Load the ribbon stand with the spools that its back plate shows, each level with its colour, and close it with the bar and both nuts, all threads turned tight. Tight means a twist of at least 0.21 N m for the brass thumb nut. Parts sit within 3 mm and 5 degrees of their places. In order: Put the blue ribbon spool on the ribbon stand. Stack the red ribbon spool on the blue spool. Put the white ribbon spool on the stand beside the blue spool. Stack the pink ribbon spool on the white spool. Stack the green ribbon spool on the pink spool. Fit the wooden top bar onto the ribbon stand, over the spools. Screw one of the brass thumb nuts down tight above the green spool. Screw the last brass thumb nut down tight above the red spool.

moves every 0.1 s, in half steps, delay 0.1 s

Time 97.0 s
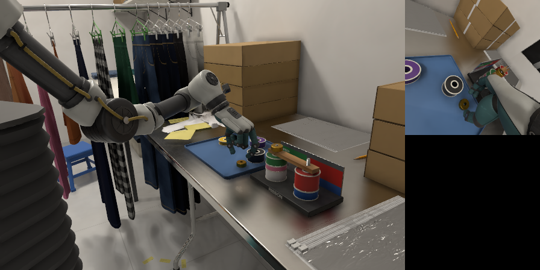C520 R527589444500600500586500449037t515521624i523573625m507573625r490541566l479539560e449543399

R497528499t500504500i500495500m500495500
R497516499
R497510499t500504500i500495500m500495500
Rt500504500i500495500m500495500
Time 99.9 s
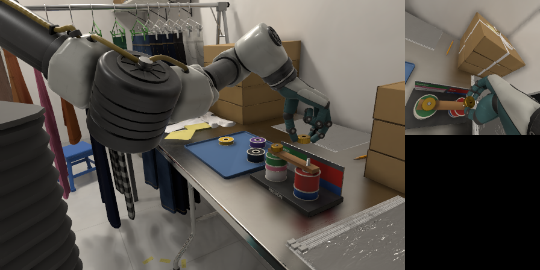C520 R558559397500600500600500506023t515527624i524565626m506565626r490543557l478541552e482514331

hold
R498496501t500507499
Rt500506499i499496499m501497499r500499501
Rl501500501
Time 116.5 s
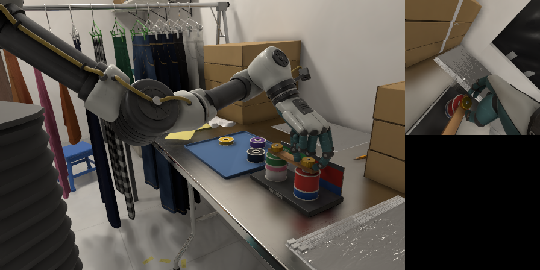C520 R558571395500600500556500417038t512519625i524572626m506573625r490540566l479539559e475533373

R499496504t503501500
Rt502503500
hold
Rt501502500
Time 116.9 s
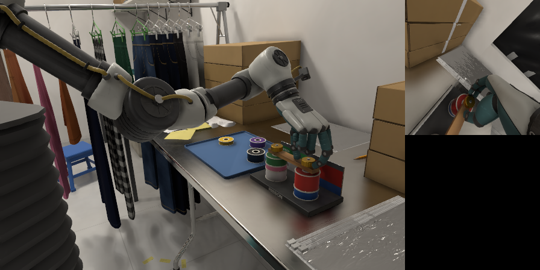C520 R558571396500600500556500417037t515521625i524572626m506573625r490540566l479539559e475532374

hold
hold
R518496490
R536496482
R540496474
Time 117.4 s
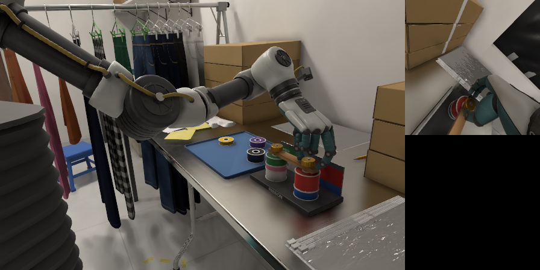C520 R562571395500600500556500417041t515517625i524572626m506573625r490540566l479539559e477530375

R532496469
R514496453t499509499
R494496443t497510499
R463496457t494508499
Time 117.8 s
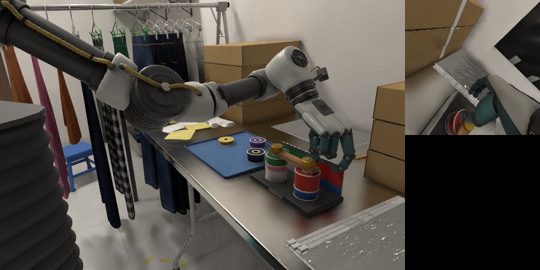C520 R567571387500600500556500417039t523519625i524572626m506573625r490540566l479539559e479529370

R442496483t490507499
R449494519t497500500
R467496540t500497500
R489498550
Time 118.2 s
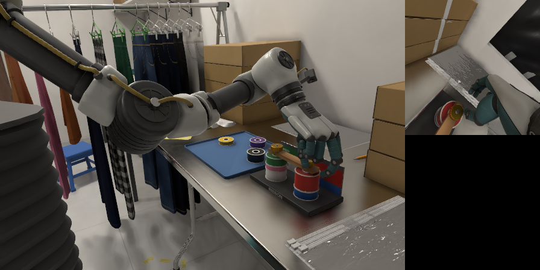C520 R557571390500600500556500417035t514523624i524572626m506573625r490540566l479539559e476533365

R504498543
R506496530t502499500
R501496515
hold
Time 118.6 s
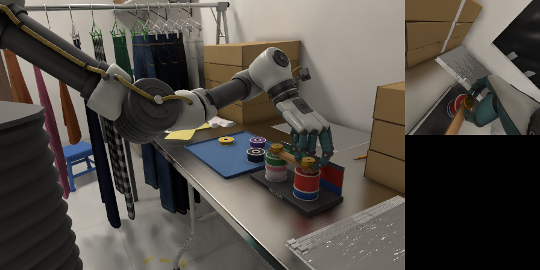C520 R558571396500600500556500417036t515521624i524572626m506573625r490540566l479539559e475533373

hold
hold
R498496501
hold
hold
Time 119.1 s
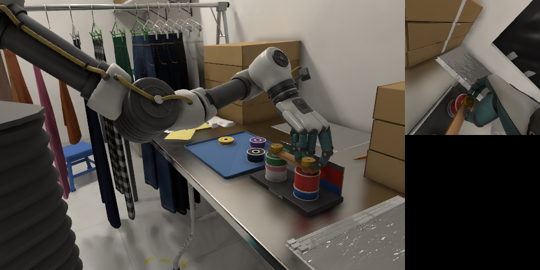C520 R558571396500600500556500417036t515521624i524572626m506573625r490540566l479539559e475532373

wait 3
R497494497
hold
hold
R496496499
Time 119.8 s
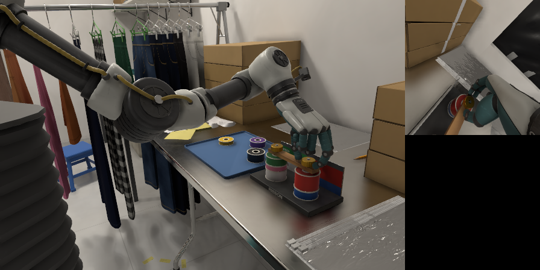C520 R558571396500600500556500417036t515521624i524572626m506573625r490540566l479539559e475533373

hold
Ri500499500
R498498501t500504499i500497499m500498499r500500499l500500499
R499498503500492500500t500502500i500498500m500497500r499500500l501500500
R498496501500458500500t500503500i500498500m500498500r500500499
R499496498500418500500t500505500i500497500m500498500r500500497l500500498
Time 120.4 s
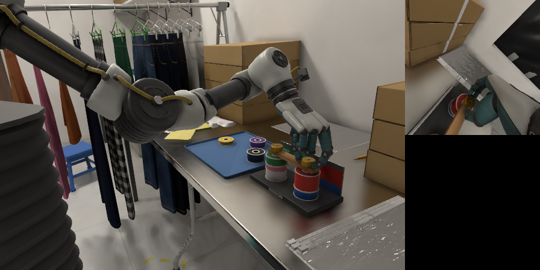C520 R558571396500600500566500425032t516524624i524570625m506570625r490540566l479539559e475534369

R498496494500394500500t499500500i500499500m500499500r500500501l500500501
R497494497502388499500i500501500r500500501l500500501
R496494499502388499500
R495494504500388500500m500501500
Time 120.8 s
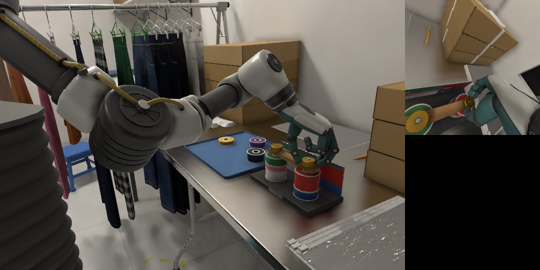C520 R559571395500600499600500493031t515524624i524570625m506570625r490540566l479539560e476528339

R495494504500400500500
R497494503503414501500
R499496503503424501500t500504500i500495500m500496500
R500494500503434501500
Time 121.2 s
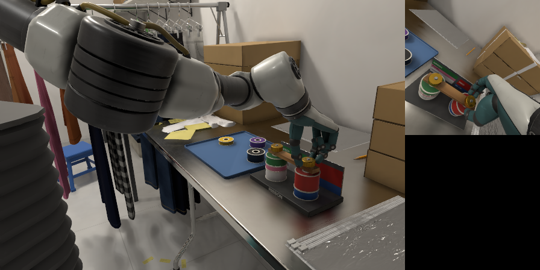C520 R558572396500600499580501560028t515526624i524568625m506569625r490540566l479539560e482507325

R500494500502442499500t500504500i500495500m500496500
R499494498500444500500t500503500i500501500m501501500
R497494499500446500500i500498499m500499499
R496494501502462499500t501506499i499496499m500497499r500500497l500500497
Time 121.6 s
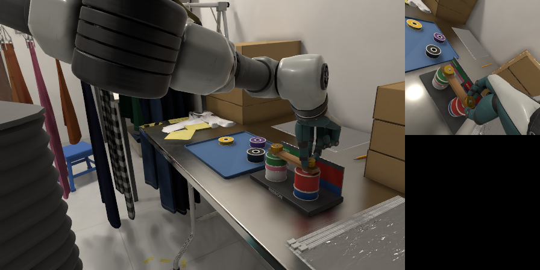C520 R559571396500600500554501584025t515527624i524567625m506568625r490540566l479539560e485503327

Rl501500497
R496496499500514500500t500507498i500496499r500500497
R496496499498540501500r500500497l501501498
R496496499498552501500l500500498
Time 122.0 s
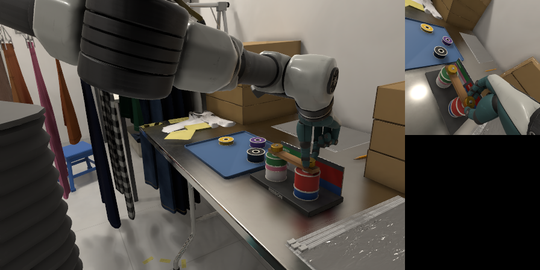C520 R558571396500600500563501577023t514528624i524565625m506567625r490540562l479540556e485502326

R496496499500556500500r500500497l500500498
R496496499500564500500m500497499l500500498
R496496499501570497500
R497496499501576497500t504506499r500501498l500501498
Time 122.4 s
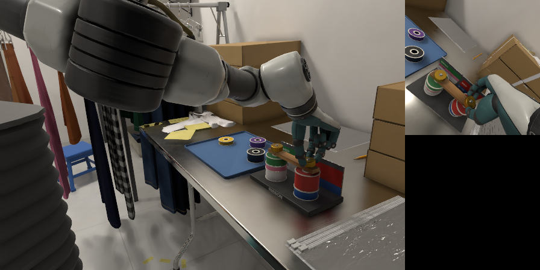C520 R558571396500600500588500547023t514528624i525565625m506568625r490540559l479540554e482508325

R499496498500586500500
R500496500500592500500
R498496501498594501500i498496499r499502499l500501500
R496496501497568499500
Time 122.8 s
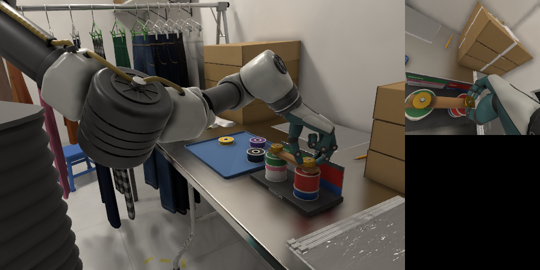C520 R558571395500600501599500485023t513527624i524566625m506565624r490541558l478541552e476529341

R497498503497530499500
hold
R497498497500500500500
hold
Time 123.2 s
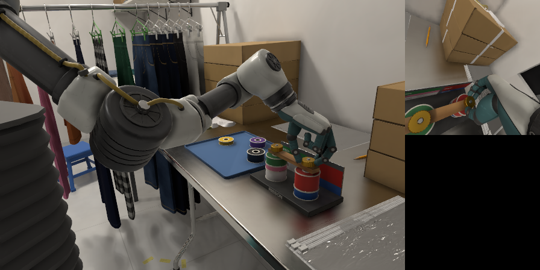C520 R558571396500600500596500472023t514528624i524566625m506566625r490542557l478541552e475532347

Ri499495499
Rt503514496i499491498m500494498r500500501
Rt504522493i498487497m500490497
R497498499500514500500t504524492i498486496m500489496r500500499l500500499
R497496499500534500500m500489496r500501498
R496498501500546500500t505524492
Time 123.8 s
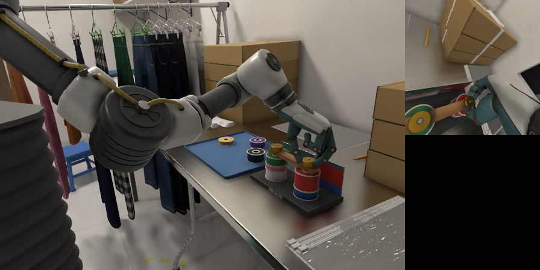C520 R558571396500600500594500466021t514529624i524565625m506565625r490542557l478541552e475533351

R496498501500548500500
R496498499500550500500
R497496497498550501500
R495496497498534501500t509524492m499488496l500500499
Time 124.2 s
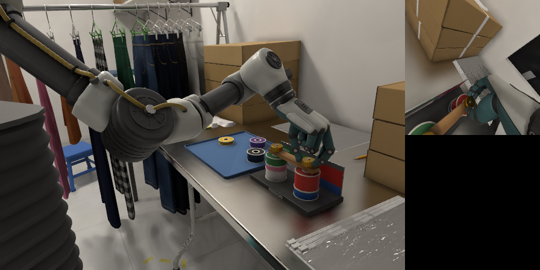C520 R558571396500600500577500436021t511529624i525565625m507566625r490543556l478541551e474535365

R495498497500516500500
hold
Rt511524492i497486496
hold
